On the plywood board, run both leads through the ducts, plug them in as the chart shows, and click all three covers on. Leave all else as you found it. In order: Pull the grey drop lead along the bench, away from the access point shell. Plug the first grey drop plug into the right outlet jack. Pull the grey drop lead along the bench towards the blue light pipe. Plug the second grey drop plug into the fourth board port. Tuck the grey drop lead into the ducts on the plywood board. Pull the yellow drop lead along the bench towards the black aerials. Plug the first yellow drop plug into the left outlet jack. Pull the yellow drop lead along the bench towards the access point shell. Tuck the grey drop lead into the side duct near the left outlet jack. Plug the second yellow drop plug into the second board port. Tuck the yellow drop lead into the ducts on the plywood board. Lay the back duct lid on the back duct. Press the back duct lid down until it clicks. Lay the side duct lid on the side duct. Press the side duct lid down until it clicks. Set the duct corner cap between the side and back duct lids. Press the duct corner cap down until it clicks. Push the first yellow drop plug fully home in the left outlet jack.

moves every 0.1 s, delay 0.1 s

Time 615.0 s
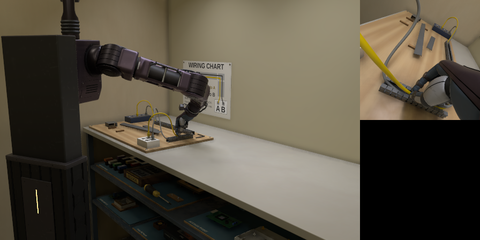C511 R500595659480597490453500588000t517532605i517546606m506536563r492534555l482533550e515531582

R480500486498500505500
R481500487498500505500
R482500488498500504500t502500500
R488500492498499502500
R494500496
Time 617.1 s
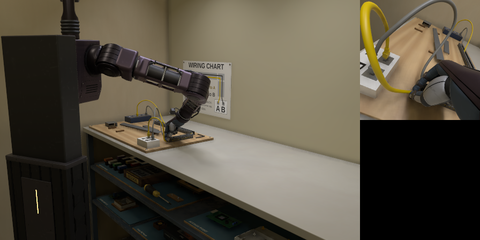C511 R488598646473595485453500588000t518533605i517547606m506536563r492534555l482533550e516531572

R499500500
hold
R500497500
R501494501
R502491501
R502491502
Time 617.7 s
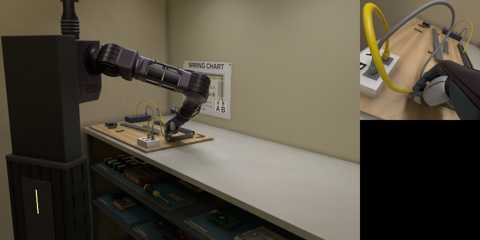C511 R489597646473595485453500588000t518532605i517547606m506536563r492534555l482533550e516531572

R502491503
R504491505501500499500
R506492507
R507493508501500498500
R507493509501500497500
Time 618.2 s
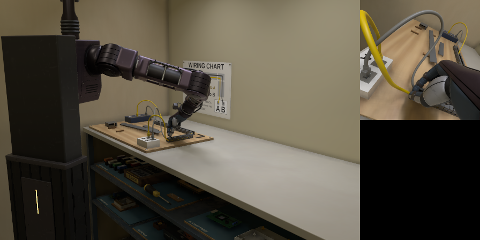C511 R491593648474596486453500588000t518532605i517546606m506536563r492534555l482533550e517529572

R507493509501500497500
R505495506501500498500
hold
hold
R498500500
hold
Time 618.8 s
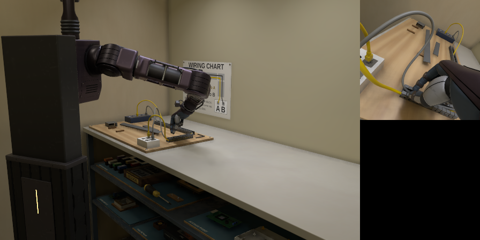C511 R494590651477597488453500588000t518532605i517546606m506536563r492534555l482533550e517529574

hold
hold
R499500500
hold
R499500500
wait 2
R514495512501502498500e500496508
R530491524502504496500
R538489529502506495500
R538490529502508494500
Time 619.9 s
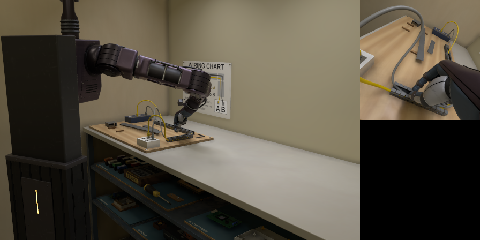C511 R499589654479597489454500589000t518532605i517546606m506536563r492534555l482533550e517528578

R539491528503511494500
R538493527502514494500
R537494525502516494500
R533495523502516495500
R521497514501511497500
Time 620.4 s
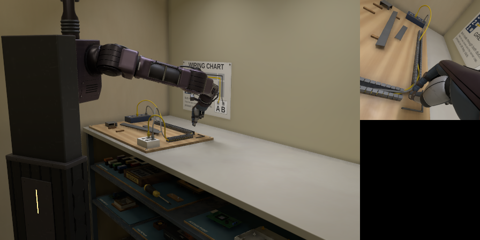C511 R522585671487599496475500597000t518532605i517546606m506536563r492534555l482533550e514528589

hold
R500499500
hold
hold
hold
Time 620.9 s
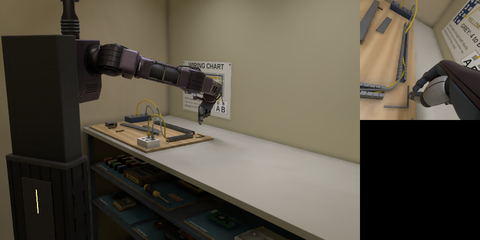C511 R527584675489599498484500599000t518532605i517546606m506536563r492534555l482533550e513528593

B501503499
B505511495
B511523490
R496499502500500499500 B518534484
B523543480
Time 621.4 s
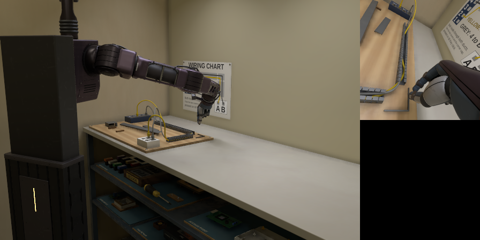C511 R525584677489599499486500599000t518532605i517546606m506536563r492534555l482533550e510528595

B526550477
R500500500 B527554476
B528556474
B528555474
B526551477
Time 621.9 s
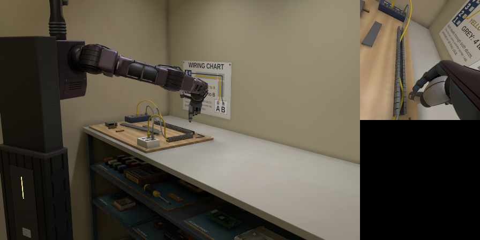C511 R516584689490599500494500600000t518532605i517546606m506536563r492534555l482533550e494527609

B523545480
B519536483
B514526488
B507515493
hold
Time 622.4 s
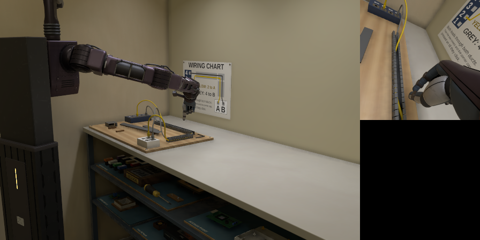C511 R508584701490599500502500600000t518532605i517546606m506536563r492534555l482533550e481528622

hold
hold
hold
hold
hold
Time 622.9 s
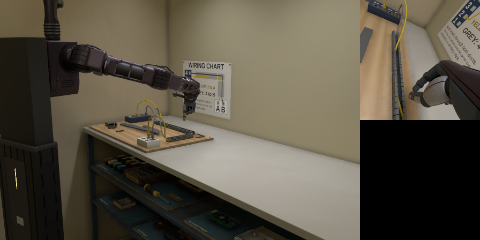C511 R509585701490599500502500600000t518532605i517546606m506536563r492534555l482533550e480528622

hold
hold
R491500507500508500500
R483501515500516501500
R480501519501519501500
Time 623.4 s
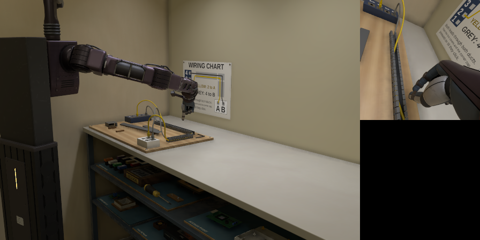C511 R507585702490599500506500600000t518532605i517546606m506536563r492534555l482533550e480527622

R480502519501520501500
R480502518501520501500
R480502519501520502500
R480504520500520502500
R481505521500520501500
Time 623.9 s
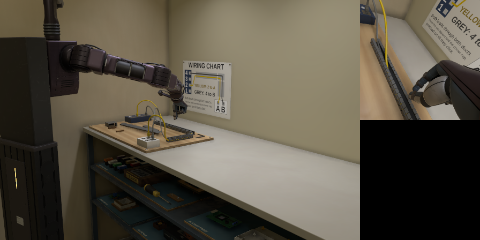C511 R496586713488599506543500590000t518532605i517546606m506536563r492534555l482533550e480526624

R482506522500520500500
R483507521501518500500
R489504514501512500500
hold
R499499500
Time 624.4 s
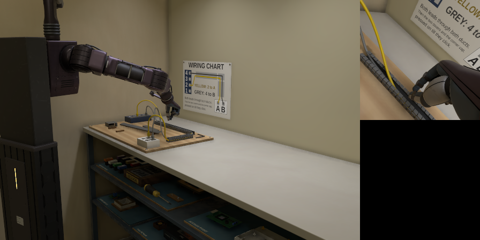C511 R489589723489599510567500574000t518532605i517546606m506536563r492534555l482533550e476531634

hold
hold
hold
R494507505500501500500
R489513511500502500500
R487513515499503499500
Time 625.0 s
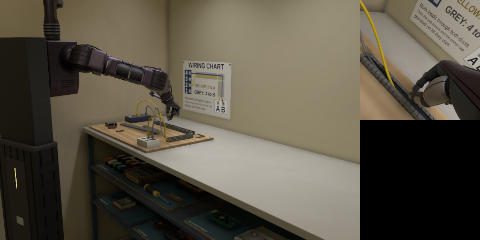C511 R489590723489599510567500574000t518532605i517546606m506536563r492534555l482533550e476531635

R486509517e490504520
R484505519500502499500e490502521
R484501520
R483499520499501499500
R483499521499501499500
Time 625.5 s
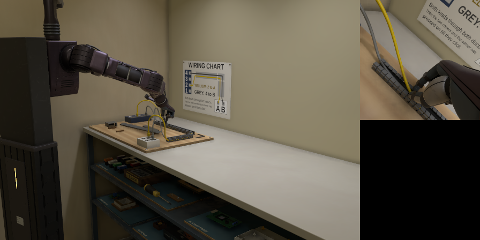C511 R482595733491599509570500571000t518532605i517546606m506536563r492534555l482533550e470534646

R483499522499501499500
R483499521499501499500
R483499520499501499500
R484499519500501499500
R486499516499501498500
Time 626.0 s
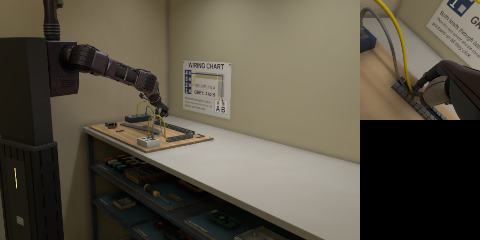C511 R474595743492599508571501570000t518532605i517546606m506536563r492534555l482533550e462535658

R488499513499500498500
R490499510500498499500
R491500507500496500500
R491501504500495500500
R491502503500495500500
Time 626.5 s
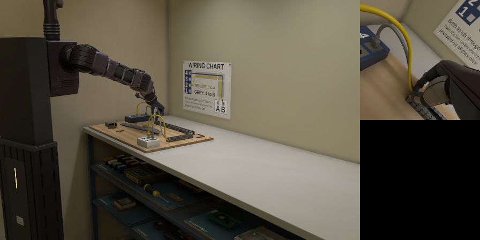C511 R468595750494600506570500572000t518532605i517546606m506536563r492534555l482533550e456535664

R490504501500494500500
R491505500500493499500
R491504498500492499500
R490503498500491500500
R489503497500490501500e505499496
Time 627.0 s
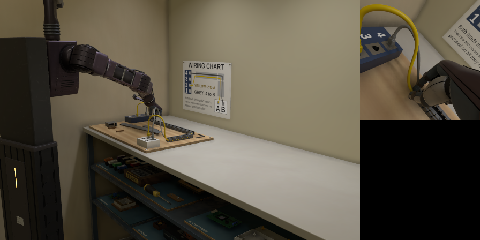C511 R464597751494600505561500579000t518532605i517547606m506536563r492534555l482533550e455536664

R489503497500489500500
R493501498500493500500
hold
R498499499
hold
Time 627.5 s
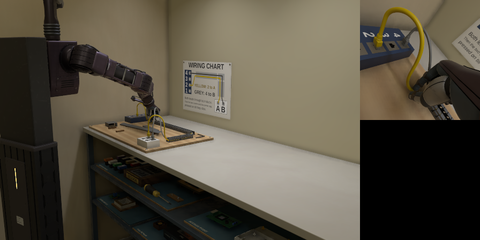C511 R461598750493600504550500587000t518532605i517549606m506536563r492534555l482533550e457536662

hold
hold
R498497499
R499493499
R499491499
R499491499
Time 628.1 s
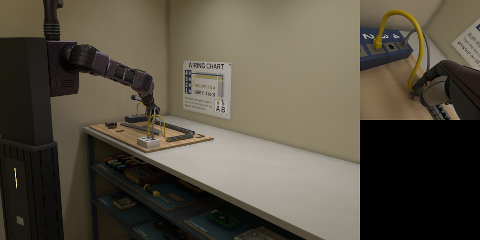C511 R461596750493600504550500587000t518532605i517549606m506536563r492534555l482533550e458536662

R499490496
R500489493500501500500
R502489490501502501500
R503489488501502501500
R505490483501503501500
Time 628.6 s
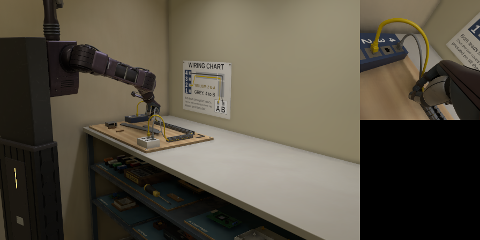C511 R461592747492600505551500586000t518532605i517546606m506536563r492534555l482533550e462534659

R506490479501503502500
R507491475501503502500
R507492475501502502500
R504495484
R501498494500501501500
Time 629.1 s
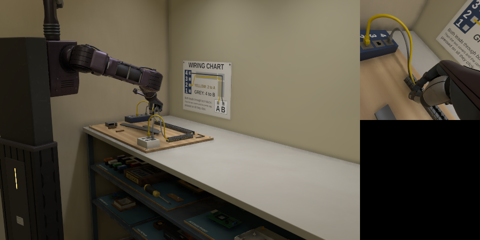C511 R466587735489599508555499583000t518532605i517546606m506536563r492534555l482533550e470532647

hold
hold
hold
Rt499496501i500506501
Rt498483503i499520503
Rt496468501i497534501
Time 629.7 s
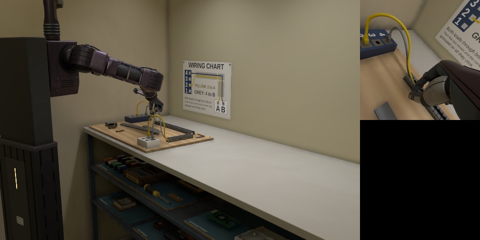C511 R466587735488599508556500583000t518531605i517547606m506536563r492534555l482533550e471532646

Rt496464498i496535497
Rt497472496i496524495
hold
hold
hold
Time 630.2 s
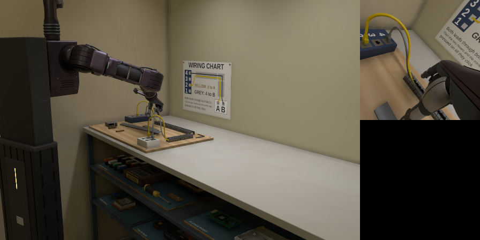C511 R466587735488599508556500583057t513491604i513587605m506536563r492534555l482533550e471532646

R488501485500504500500t500505501i500495501e505500490
R477502470501508501500t500516501i500488501e508504480
R472502462501510501500i500488500e507508476
R473501462501511501500t500512500i500492499e505510478
R473502463501511501500t500505500i500492499e503510481
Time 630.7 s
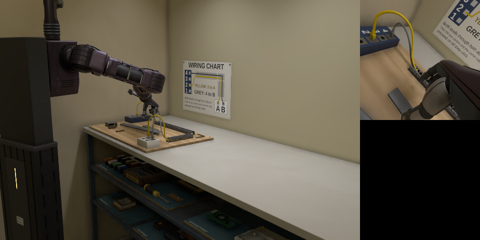C511 R459587725488599510564500577041t513502605i513576606m506536563r492534555l482533550e473534639

R474503466501510501500t500506500i500495500e501510484
R483502478500506501500t500503500i500498500
R492501492t500516498i501487499m500500499r500500499l500500499
R498500499t500502500i500498500m499500500r500500501l500500501
R499500500500500500500t501516497i502483497m500500499r500500499l500500499
